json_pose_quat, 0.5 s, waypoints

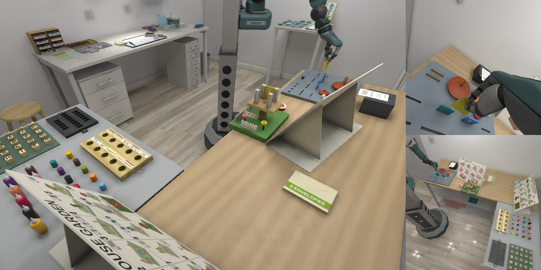R 450 -317 956, 2 2 -100, 73 -68 0, 0, tips 15 38 124, 16 54 126, 6 43 68. Base. Camera -17 -1560 1357, -14 77 -62, 99 16 -2
{"arm": {"position": [0.450, -0.317, 0.956], "rotation": [0.005, -0.917, -0.398, -0.013], "gripper": 0.000, "thumb": [0.015, 0.038, 0.124], "index": [0.016, 0.054, 0.126], "middle": [0.006, 0.043, 0.068]}, "base": [0.000, 0.000, 0.000]}

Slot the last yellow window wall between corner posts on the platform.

{"arm": {"position": [0.384, -0.417, 0.934], "rotation": [0.000, -0.954, -0.301, -0.007], "thumb": [0.016, 0.042, 0.123], "index": [0.017, 0.049, 0.124]}}
